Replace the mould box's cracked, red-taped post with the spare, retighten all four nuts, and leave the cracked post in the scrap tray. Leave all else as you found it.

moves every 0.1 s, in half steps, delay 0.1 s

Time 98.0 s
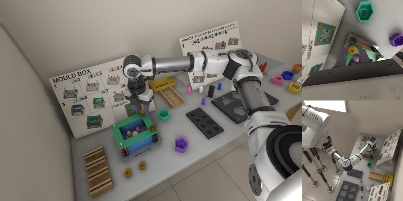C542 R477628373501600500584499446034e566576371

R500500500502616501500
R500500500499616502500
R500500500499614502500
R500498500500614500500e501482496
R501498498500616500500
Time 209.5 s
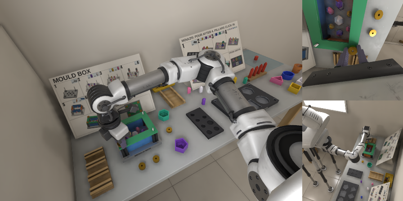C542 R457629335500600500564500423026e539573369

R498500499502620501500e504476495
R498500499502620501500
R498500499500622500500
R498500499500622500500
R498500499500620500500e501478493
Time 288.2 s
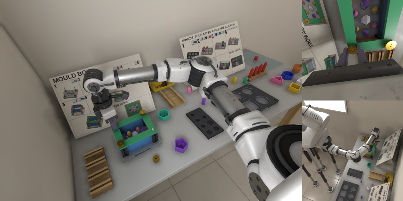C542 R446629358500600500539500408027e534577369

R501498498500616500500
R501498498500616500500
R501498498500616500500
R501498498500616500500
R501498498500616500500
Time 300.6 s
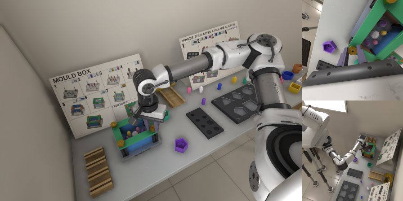C542 R488628349500600500411500546025e575564367

R500498500500526500500
hold
hold
hold
hold
hold
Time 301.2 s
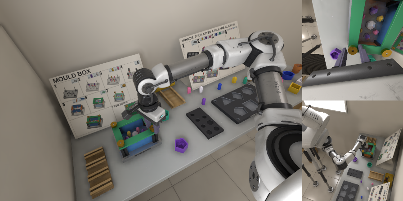C542 R488628349500600499430500571035e575561366

R500500500500450500500
R500500500500400500500e497538513
R500500500500380500500
R500502500500380500500
R500500500502380501500
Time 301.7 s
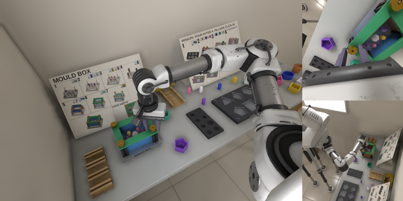C542 R488628349500600499400500510035e575567368

R500500500502380501500
R500500500500378500500e493538509
R500500500500378500500
R500502500500380500500
R500500500501380498500
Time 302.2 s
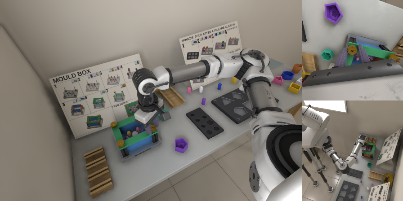C542 R488628349500600500448500414035e574577370

R500500500500380500500
R500500500500380500500e499512502
R500500500500378500500e498496499
R500500500500378500500
R500500500500380500500
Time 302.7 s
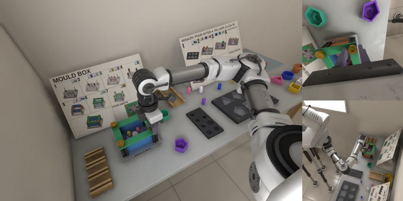C542 R487628349500600500555500416035e573581371

R500500500500380500500e501490498
R500500500500380500500
R500500500500380500500
R500502500500378500500e498496499
R499500502500378500500e500484497
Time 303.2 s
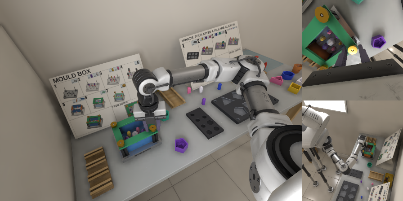C542 R487628349500600500599500513035e573583371

R500498500500380500500
R500500500500380500500
R500502500501380498500e498490499
R500500500501388498465
R500498500500428500500
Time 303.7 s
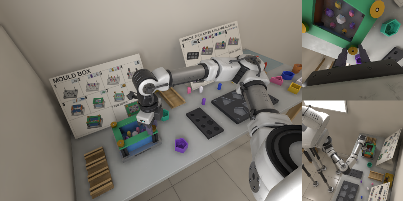C542 R487628349500600500532500595035e573582371

hold
R500500500500496500500
hold
hold
R500500500500510500500
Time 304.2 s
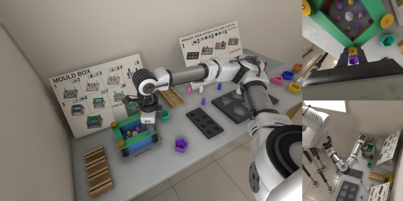C542 R487628349500600500511500599026e573582371

R500500500500550500500
R500500500500594500500
R500500500500616500500
R500500500500620500500
R498500499500622500500
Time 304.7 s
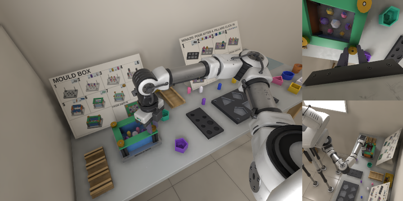C542 R487628349500600500572500569026e574578371

R498500499500622500500e505458491
R498500499500620500500
R498500499500620500500
R498500499500620500500
R498500499502620501500
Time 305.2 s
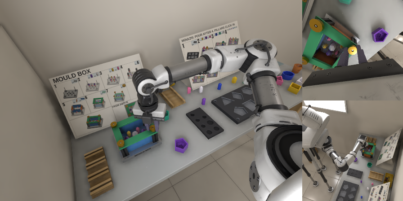C542 R488628349500600500594500465025e575568368

R498500499502622501500e501486496
R498500499500622500500e500498500
R498500499502620501500e501488496
R498500499502620501500e500500500
R498500499500620500500
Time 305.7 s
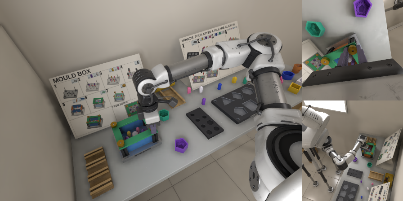C542 R488628349500600500509500400025e575563366

R498500499500620500500e499504502
R498500499502622501500e500502500
R498500499500622500500e499504502
R498500499500620500500e499502502
R498500499500620500500e498498499
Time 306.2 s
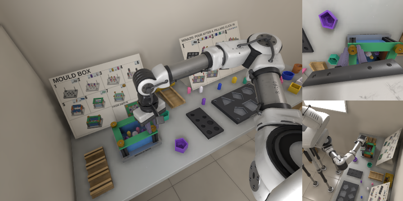C542 R488628349500600500414500449025e575563366

R498500499500620500500e499504502
R498500499500620500500e497494498
R498500499500622500500e499504502
R498500499500614500514e497502500
R498500499500570500510
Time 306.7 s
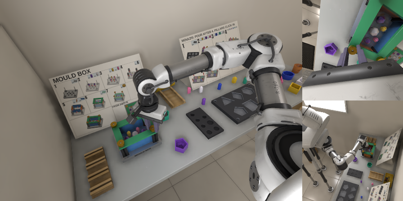C542 R488628349500600500417500555025e576563366

R498500499500526500500
hold
hold
hold
hold
hold
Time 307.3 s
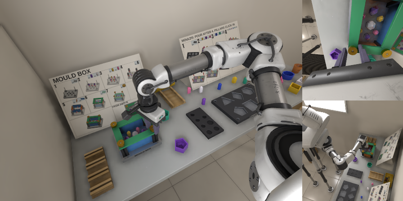C542 R487628349500600500430500571035e575562366

R500500500500450500500
R500500500500400500500
R502500501500380500500
R502500501500380500500e497546513
R500500500500380500500
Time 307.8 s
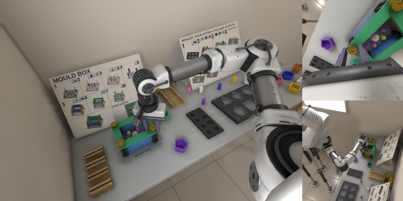C542 R488628349500600500400500510035e575567368

R500502500500378500500
R500500500500378500500
R500500500500380500500
R500500500500380500500
R500500500500380500500
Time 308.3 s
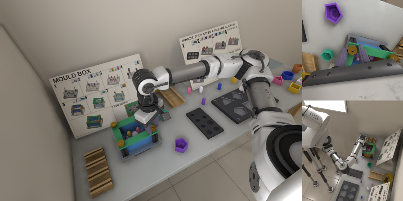C542 R488628349500600500448500415035e574577370

R500500500500380500500
R500502500500378500500e499510502
R500502500500378500500e503496500
R500500500500380500500
R500500500500380500500
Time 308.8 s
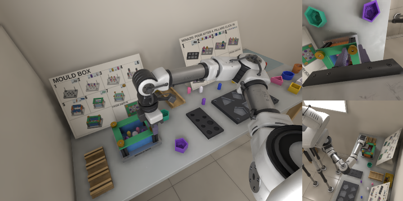C542 R488628349500600500555500416035e574581371

R500500500500380500500e501492498
R500500500500380500500
R502498501500378500500
R500500500500378500500e500502500
R500500500500380500500e502482497
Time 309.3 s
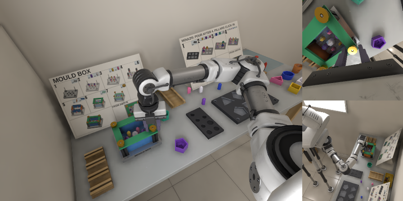C542 R488628349500600500599500513035e574583371

R500500500500380500500
R500500500500380500500
R500500500500380500500e503498500
R500500500501388498465e501484498
R500500500501428498500
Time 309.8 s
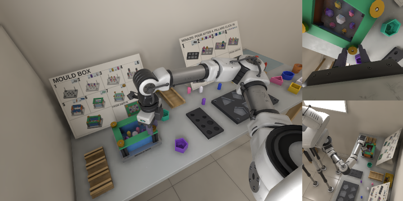C542 R488628349499600500532500595035e574583371

hold
R500500500500496500500
hold
hold
R500500500500508500500
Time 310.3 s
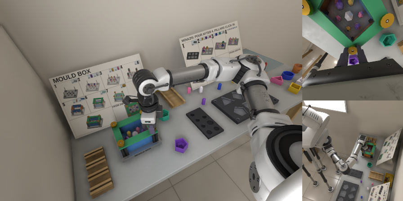C542 R488628349500600500511500599026e574582371

R500500500500550500500
R500500500500596500500
R500500500500616500500
R500500500500620500500
R500500500500620500500
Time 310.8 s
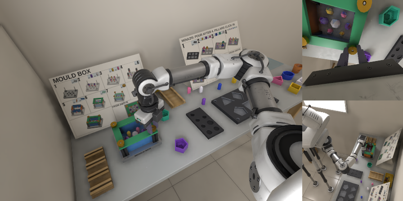C542 R488628349500600500572500569026e574578370

R500500500500622500500
R500500500500622500500
R500500500500620500500
R500500500502620501500
R500500500502620501500
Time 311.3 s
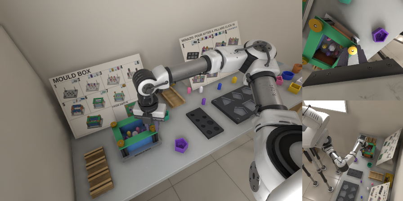C542 R488628349500600500594500465026e575569368

R500500500500620500500e502472491
R500500500500622500500e502490497
R500500500500622500500e502492497
R500500500500620500500e502506501
R500500500500620500500
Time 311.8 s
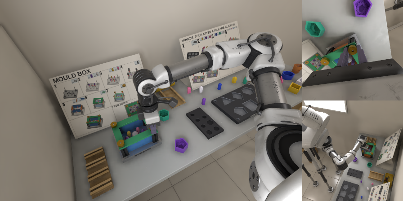C542 R488628349500600500509500400026e575563366

R500500500500622500500e499504502
R500500500500622500500e500506503
R500500500500620500500e500506503
R500500500500620500500e500500500
R500500500500622500500e501496498
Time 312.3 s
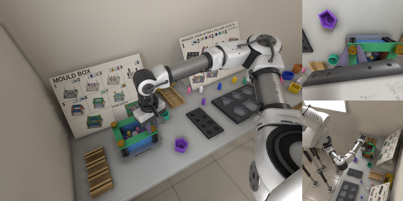C542 R488628349500600500414500449025e575563367

R500500500500622500500e500502500
R500500500500620500500e500494497
R500500500500620500500e499506502
R500500500500612500515e499502502
R500500500500572500509
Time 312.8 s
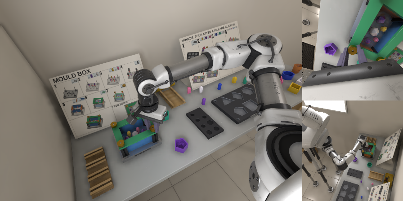C542 R488628349500600500416500555025e576563366

hold
R500500500500504500500
hold
hold
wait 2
R500500500500450500500
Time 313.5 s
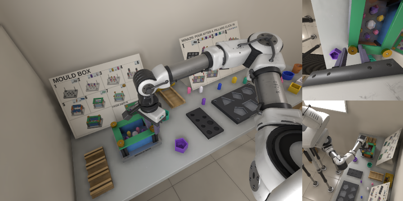C542 R488628349500600500430500571034e576562366

R500500500500400500500
R500500500500380500500e497544513
R500500500500380500500
R500500500500380500500
R500500500500380500500
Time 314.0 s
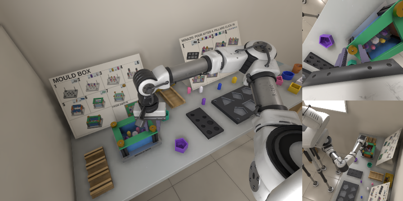C542 R488628349500600500400500499034e575570369

R500502500500378500500
R500500500500378500500
R500500500500380500500e492534507
R500500500500380500500
R500500500500380500500
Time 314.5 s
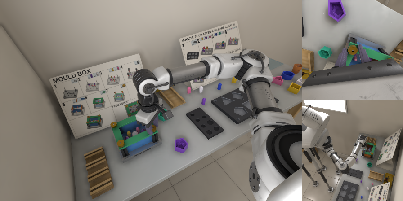C542 R488628349500600500458500409034e574579371

R500500500500380500500
R500502500500378500500e503496500
R500500500500378500500
R500498500500380500500
R500500500500380500500e501492498
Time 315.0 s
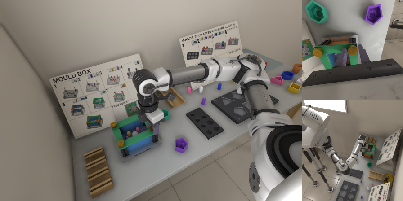C542 R488628349500600500564500423034e574582371

R500502500500380500500e504486498
R500500500500380500500
R500500500500378500500
R500500500500378500500e501492498
R500500500500380500500
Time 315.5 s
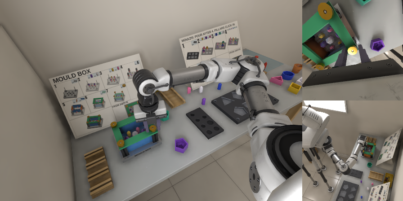C542 R488628349500600500597500524034e573584371

R500500500500380500500
R500500500500380500500
R500500500500388500465
R500500500501428498500
hold
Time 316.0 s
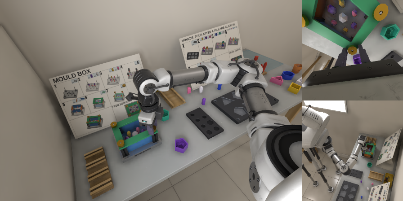C542 R488628349499600500523500597034e573587372

R500500500500496500500
hold
hold
R500500500500510500500
R500500500500550500500
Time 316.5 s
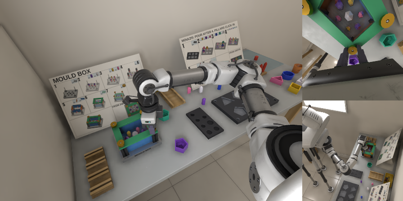C542 R488628349500600500511500599026e573587372

R500500500500594500500
R500500500500616500500
R500500500500620500500
R500500500500622500500
R500500500500622500500
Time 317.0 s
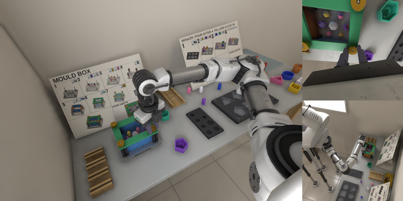C542 R488628349500600500579500561026e574582371

R502500501500620500500
R502500501500620500500
R500500500500622500500
R500500500500622500500
R500500500500620500500
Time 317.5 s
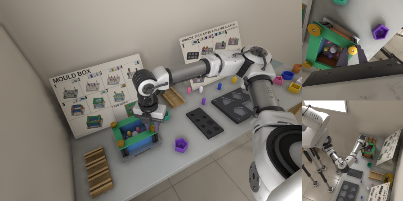C542 R488628349500600500589500454026e575573369

R500500500500620500500
R500500500500620500500
R500500500500622500500
R502500501500622500500e501492496
R500500500500620500500e500500500
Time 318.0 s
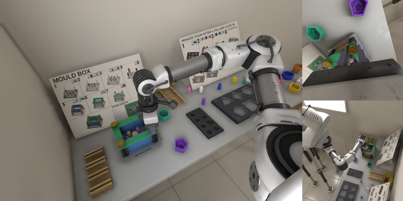C542 R488628349500600499497500400026e575563366

R500500500501620498500e498506503
R500500500501620498500e502500501
R500500500500622500500e500500500
R500502500500622500500e500500500
R500502500500620500500e497494498
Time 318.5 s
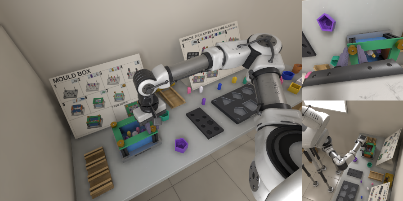C542 R488629349500600500409500459026e576563367

R500502500500620500500e499506502
R500502500500622500500e498498499
R500502500500614500515
R500502500500570500508
R500502500500526500500
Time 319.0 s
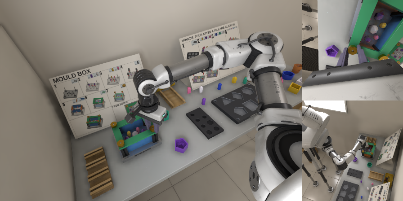C542 R488629349500600500422500563026e576561366

hold
R500500500
hold
hold
hold
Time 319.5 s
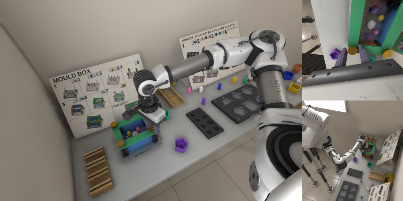C542 R488629349500600500430500571034e576560365

R500500500500450500500
R500500500500400500500
R500500500500380500500e498546516
R500500500500380500500
R500500500501380498500
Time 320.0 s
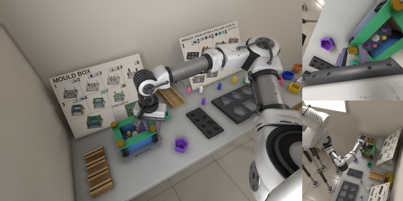C542 R488629349500600499400500510034e576566367

R500500500501378498500
R500500500500378500500
R500502500500380500500e498540509
R500500500500380500500
R500500500500380500500
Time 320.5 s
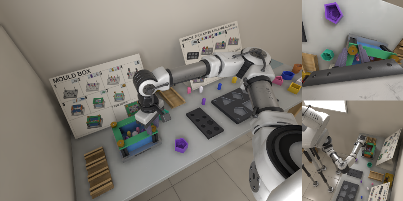C542 R488629349500600500448500415034e575575370

R500500500500380500500
R500500500500378500500
R500500500500378500500
R500500500500380500500e498494499
R500500500500380500500
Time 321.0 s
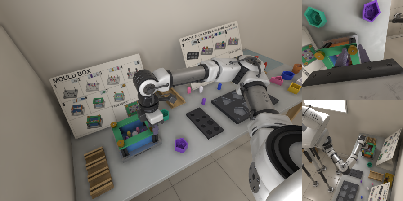C542 R488629349500600500555500416034e574583371

R500500500501380498500
R500502500500378500500e497506500
R500500500498378499500e501488498
R500500500500380500500
R500500500500380500500
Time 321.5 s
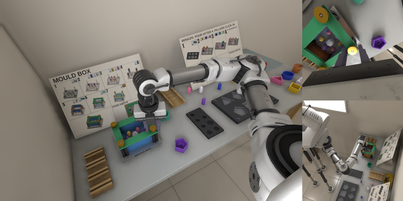C542 R488629349500600500599500513034e574582371

R500500500500380500500e498496499
R500500500500380500500e500484497
R500500500500380500500
R500500500500386500465
R500500500500428500500
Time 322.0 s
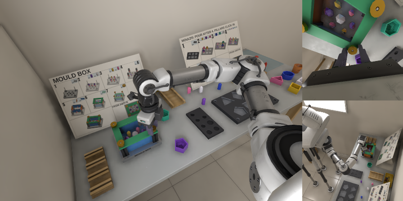C542 R488629349500600500532500595034e574583371

R500500500501474498500
hold
R500500500500500500500
hold
R500500500500508500500
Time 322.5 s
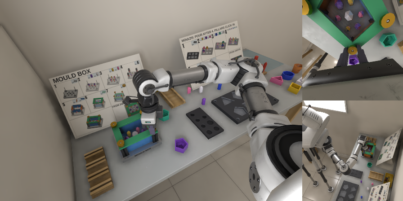C542 R488629349500600500511500599027e573585372

R500500500500548500500
R500500500500592500500
R500500500500612500500
R500500500500616500500
R500500500500616500500
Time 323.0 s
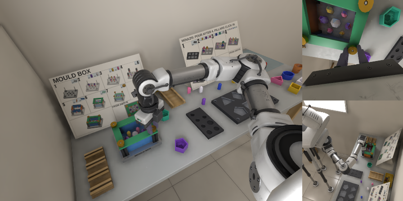C542 R488629349500600500570500571027e574581371

R500500500500616500500
R502500501502616501500
R502500501502616501500
R502500501500618500500
R500500500500618500500
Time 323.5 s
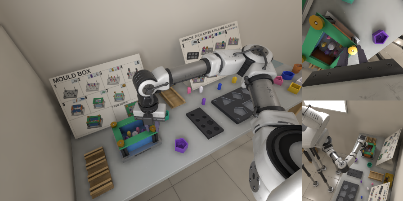C542 R488629349500600500596500471027e575573369

R502500501500616500500
R502500501500616500500
R502500501500616500500
R502500501500616500500e501490496
R502500501501616498500e500500500
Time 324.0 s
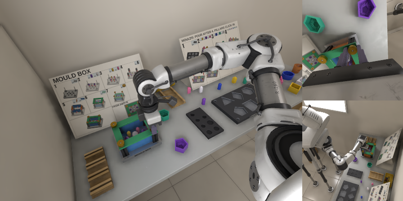C542 R488629349500600500520500402027e575563367

R502500501501616498500e499504502
R502500501500616500500e500502500
R503500500500616500500e501488496
R501500498500616500500e499504502
R501500498500618500500
